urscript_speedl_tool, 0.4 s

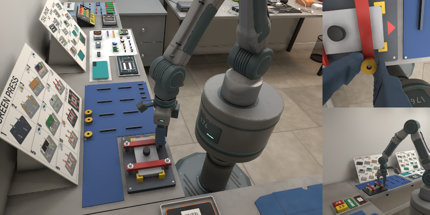R 42 598 574, 1 100 3, 17 -3 98, 25. Base. Camera 657, 4 64 77, 100 -6 0

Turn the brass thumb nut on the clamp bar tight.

speedl(in_tool([-0.023, -0.011, 0.000, 0.00, -0.09, 2.05]), a=5)
rq_move(207)
set_base([0.000, 0.000, 0.000])
